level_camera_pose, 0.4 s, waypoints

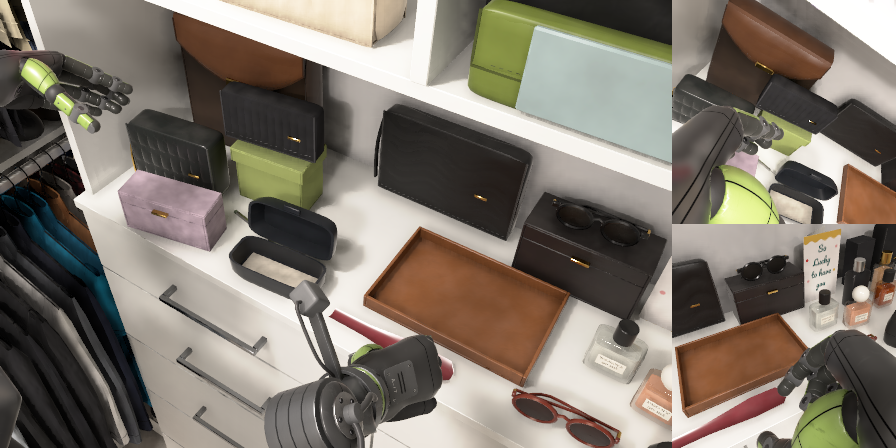R 65 631 432, -11 75 65, 97 -6 23, 21, tips 15 21 124, 16 70 124, 7 44 73, -10 40 66, -21 39 59. L -274 468 673, 86 48 -16, -3 -26 -97, 96, tips 15 12 123, 21 -106 124, 4 -106 125, -13 -107 122, -28 -104 102. Camera 803, 1 70 71, 100 -1 0
R516658358489575565597494523021t500500500i500500500m500500500r500500500l500500500 L432617418586548484497474403096t500500500i500500500m500500500r500500500l500500500

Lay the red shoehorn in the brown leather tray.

R522670371482590539583493555032t500493501i500509501r499500501l499500500
